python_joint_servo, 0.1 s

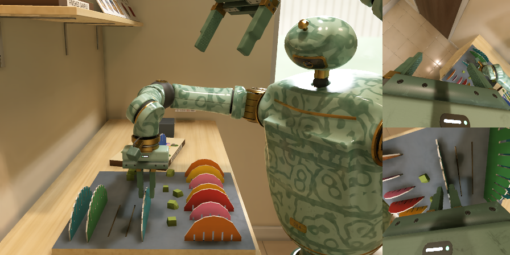R joints 111 39 -92 101 -121 110 -34, 536 -175 95, 0 0 -100, 87 -50 0, 16. L joints 155 22 -87 79 151 -129 106, 522 107 473, 53 0 -85, 0 -100 0, 110. Torso joints 196. Base. Camera 876 589 490, -51 -82 -26, -85 52 2
right.servo_j([1.940, 0.678, -1.612, 1.761, -2.112, 1.923, -0.586])
right.gripper.move(0.016)
left.servo_j([2.700, 0.386, -1.510, 1.386, 2.631, -2.253, 1.847])
left.gripper.move(0.110)
torso.move(0.196)
base.move(0.000, 0.000, 0.000)

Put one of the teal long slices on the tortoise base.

right.servo_j([1.933, 0.680, -1.613, 1.765, -2.115, 1.916, -0.580])
